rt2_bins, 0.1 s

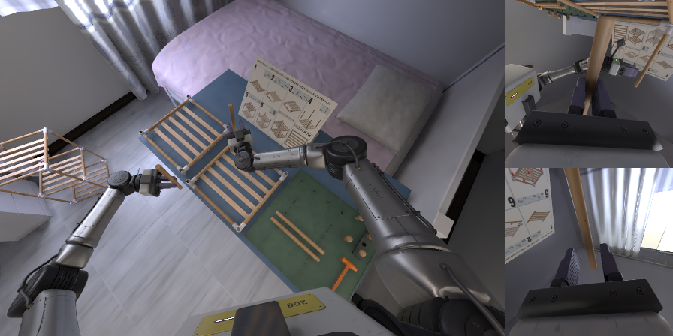R 638 -12 197, 99 12 0, -12 99 0, 36. L 452 263 156, -11 -99 -12, 99 -11 0, 14. Base. Camera 215 -10 785, 36 -6 -93, -17 -98 0

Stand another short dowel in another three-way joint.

0 128 128 128 128 128 128 156 134 120 124 138 127 128 254 128 128 128
